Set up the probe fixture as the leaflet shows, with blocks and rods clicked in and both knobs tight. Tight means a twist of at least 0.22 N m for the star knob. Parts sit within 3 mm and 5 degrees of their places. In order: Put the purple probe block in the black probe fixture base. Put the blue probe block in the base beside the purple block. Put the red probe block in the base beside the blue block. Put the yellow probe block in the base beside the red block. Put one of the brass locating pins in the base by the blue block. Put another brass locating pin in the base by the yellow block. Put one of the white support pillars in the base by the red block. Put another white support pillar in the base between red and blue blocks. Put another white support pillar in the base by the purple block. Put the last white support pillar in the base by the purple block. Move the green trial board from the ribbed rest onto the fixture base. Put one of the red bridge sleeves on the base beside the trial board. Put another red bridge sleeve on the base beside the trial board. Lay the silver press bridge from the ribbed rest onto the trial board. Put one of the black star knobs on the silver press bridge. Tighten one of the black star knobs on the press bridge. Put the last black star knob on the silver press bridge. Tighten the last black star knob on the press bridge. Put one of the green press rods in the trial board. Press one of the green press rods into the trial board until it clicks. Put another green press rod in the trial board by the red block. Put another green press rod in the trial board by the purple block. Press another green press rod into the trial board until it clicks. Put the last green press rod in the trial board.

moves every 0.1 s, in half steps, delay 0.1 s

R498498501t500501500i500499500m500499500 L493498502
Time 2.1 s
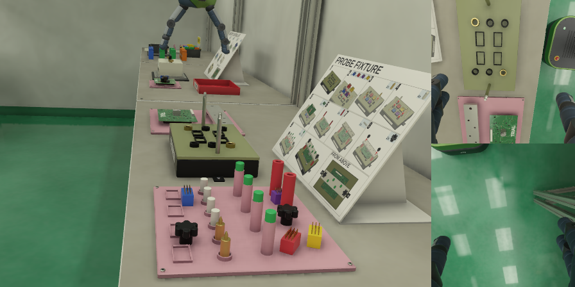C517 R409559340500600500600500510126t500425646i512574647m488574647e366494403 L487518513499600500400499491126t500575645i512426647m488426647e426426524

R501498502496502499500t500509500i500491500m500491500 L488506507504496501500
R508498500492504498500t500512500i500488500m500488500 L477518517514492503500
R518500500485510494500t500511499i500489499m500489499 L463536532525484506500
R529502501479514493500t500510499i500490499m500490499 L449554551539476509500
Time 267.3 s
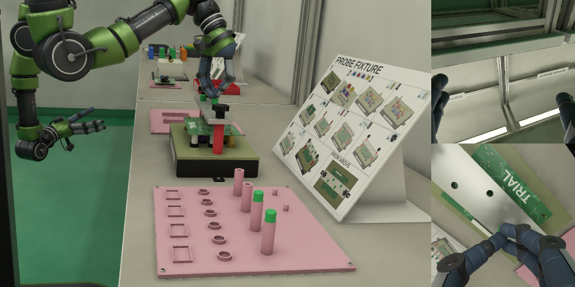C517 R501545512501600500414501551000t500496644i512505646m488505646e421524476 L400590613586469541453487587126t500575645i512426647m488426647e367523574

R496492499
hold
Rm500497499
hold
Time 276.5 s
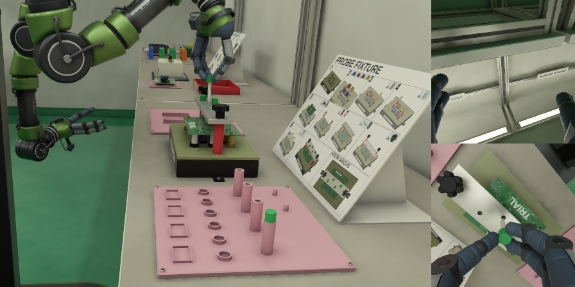C517 R498533500498600501415497552006t500487645i512511647m488510647e421525474 L400590613586469541453486587126t500575645i512426647m488426647e366523574

R499510498503500503500
R499516498505500503500
R499518498
R498518500
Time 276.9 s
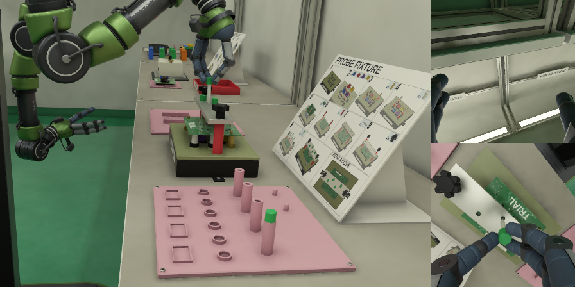C517 R497535500496600503415495552006t500487645i512511647m488510647e420525473 L400590613586469541453487587126t500575645i512426647m488426647e366523574

R498518500
R498522500
R499528498
R499540498
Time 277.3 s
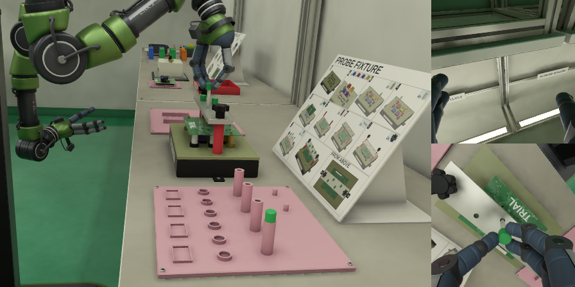C517 R497538500496600504415495552006t500487645i512511647m488510647e419525472 L400590613586469541453487587126t500575645i512426647m488426647e366523574

R500548498
R498546500
R498536500
R498520500
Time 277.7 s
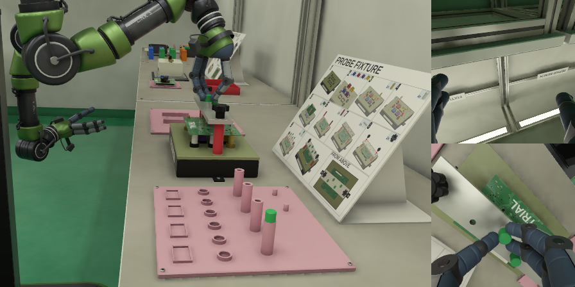C517 R497546500496600504415495552006t500487645i512511647m488510647e415526470 L400590613586469541453486587126t500575645i512426647m488426647e366523574

hold
hold
hold
hold
hold
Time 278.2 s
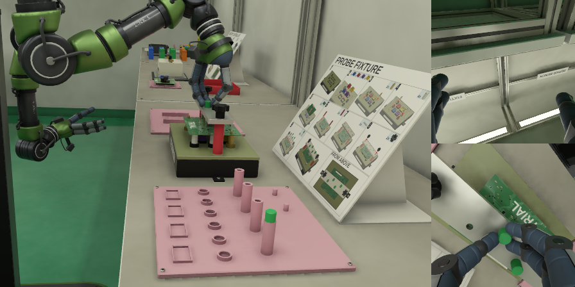C517 R497548500496600504415495552006t500487645i512511646m488510647e415526470 L400590613586469541453486587126t500575645i512426647m488426647e366523574

Ri500495498
R499500498
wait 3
R500500498500500502500t500502499i500498499m500498499
Rt500501500i500499500m500499500
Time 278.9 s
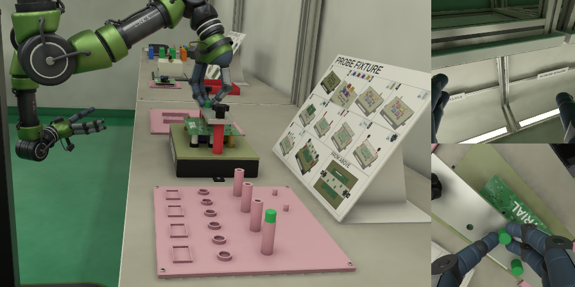C517 R497548499496600504415495552006t500487645i512511646m488510647e415526470 L400590613586469541453487587126t500575645i512426647m488426647e366523574

Rt500498500i500502500m500502500
Rt500497500i500503500m500503500
Rt500496500i500504500m500504500
Ri500504500m500504500
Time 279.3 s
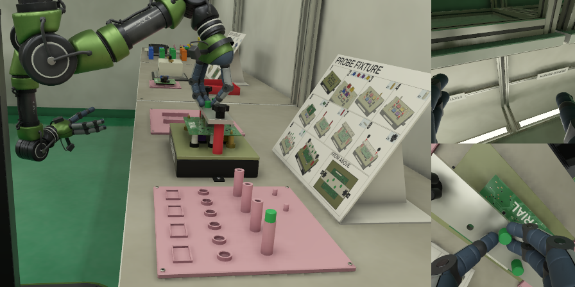C517 R498548499495600503415494552011t500485645i512514647m488512647e415526470 L400590613586469541453487587126t500575645i512426647m488426647e366523574

Rm500504500
Rm500504500
R498498500t500499500
hold
R498494501499500498500
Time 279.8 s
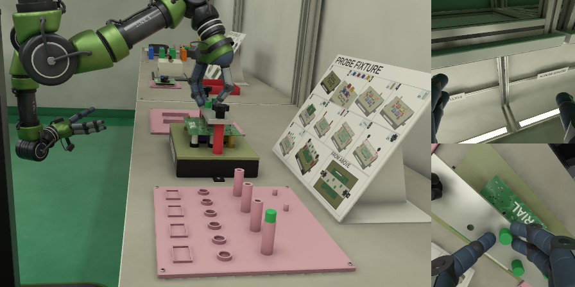C517 R498548499495600503415494552018t500482645i512517647m488517647e415526470 L400590613586469541453487587126t500575645i512426647m488426647e366523574

R495486503494500492500
R491480504492500490500
R486478507
R481482510
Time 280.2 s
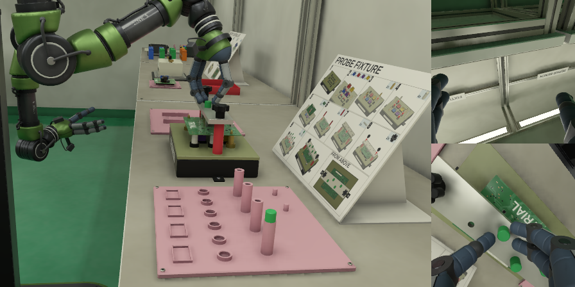C517 R497545500500600500415500552018t500482645i512517647m488518647e414526470 L400590613586469541453486587126t500575645i512426647m488426647e366523574

R477488511
R479498509
R486510507
R493520502
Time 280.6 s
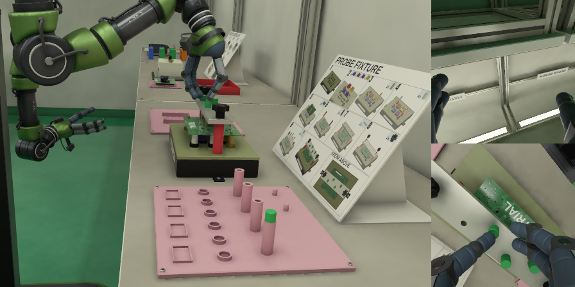C517 R493544502501600500415501552018t500482645i512517647m488518647e413526469 L400590613586469541453487587126t500575645i512426647m488426647e366523574

R498526501
R498528501
hold
R496526501t500499502
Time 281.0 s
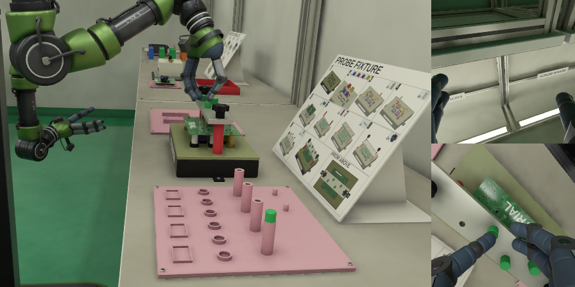C517 R494545502502600499415502552018t500482644i512517647m488518647e412526469 L400590612586469541453487587126t500575645i512426647m488426647e367523574

Rt500498503
R496516501
R496502501
R498496501t500498503
R498496500
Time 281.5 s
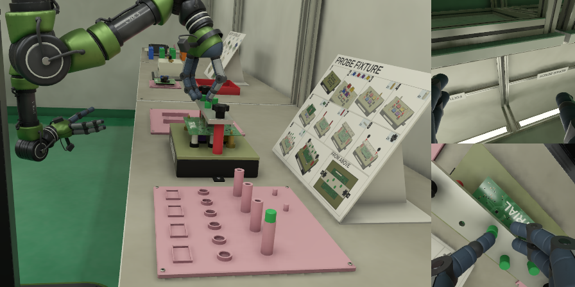C517 R493544502502600499415502552019t500481646i512517647m488518647e412526469 L400590613586469541453487587126t500575645i512426647m488426647e366524574

hold
hold
hold
R504492484t500500499
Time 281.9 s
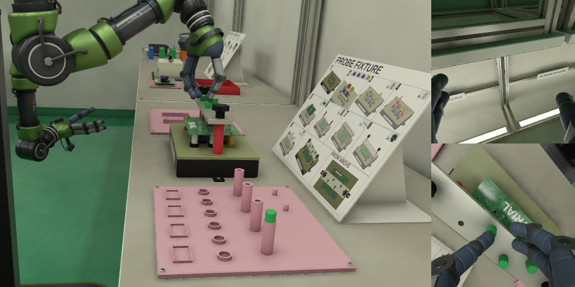C517 R493544502500600500414500552020t500481647i512517647m488518647e413526470 L400590613586469541453487587126t500575645i512426647m488426647e366523574

R508484465
R517474436502502500500t500501499
R523470411500506500500
R528472392500508500500
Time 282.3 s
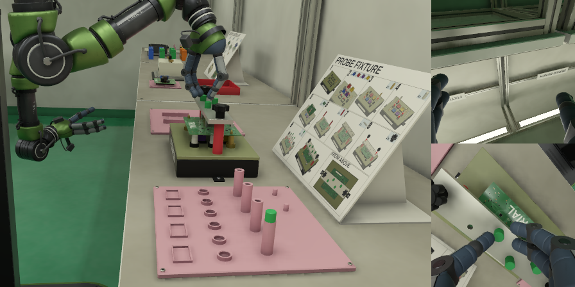C517 R495541495500600500415500552019t500481646i512517647m488518647e413526469 L400590613586469541453487587126t500575645i512426647m488426647e366523574

R530476382500510500500
R532486376500510500500
R532496374500512502500
R531508372500512502500
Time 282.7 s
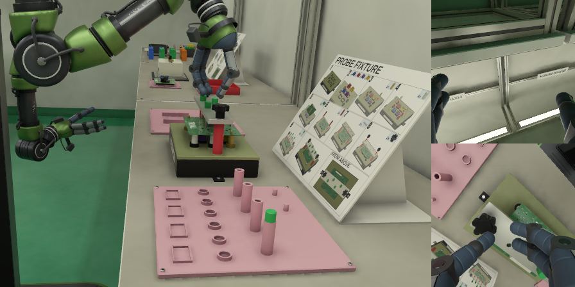C517 R501538475499600501418499557019t500481646i512517647m488518647e415526467 L400590613586469541453486587126t500575645i512426647m488426647e366523574

R530518374498512500500
R530526376498514500500
R532530376498514500500
R532532376500514500500
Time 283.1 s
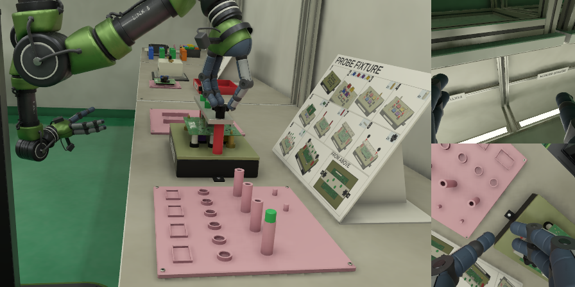C517 R506541454498600501423498563019t500481646i512517647m488518647e418525465 L400590612586469541453486587126t500575645i512426647m488426647e366523574

R530534376500514500500
R531534378500514500500
R531534378498514500500
R531532378498512500500
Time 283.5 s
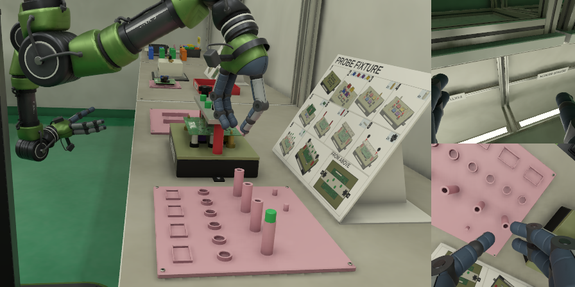C517 R512547433498600502428497569019t500481646i512517647m488518647e425524461 L400590612586469541453486587126t500575645i512426647m488426647e366523574

R529532377500512500500
R529532377500512500500
R531532378498510500500
R530532384498508500500
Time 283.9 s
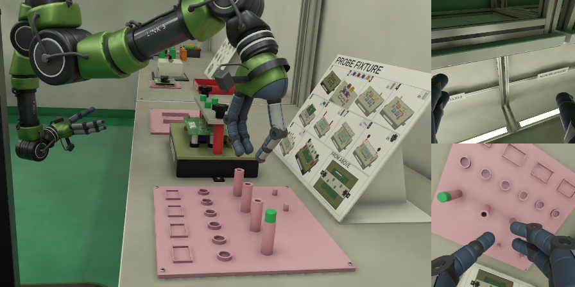C517 R518552412497600503433496574019t500481646i512517647m488518647e433522454 L400590612586469541453486587126t500575645i512426647m488426647e366523574

R527528395498508500500
R520522416
R514516440
R508508465
